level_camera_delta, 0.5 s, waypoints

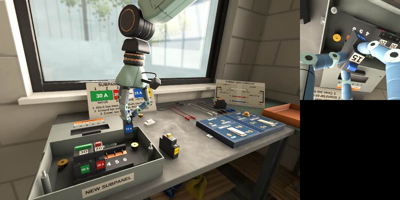R -57 172 389, -8 100 -3, -96 -9 -26, 32, tips 0 -14 139, 28 7 144, -28 6 144. Base. Camera 330, 1 30 95, 100 -5 0

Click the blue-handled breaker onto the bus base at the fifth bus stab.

R472554472501477502485t500501500i475495489m525497490
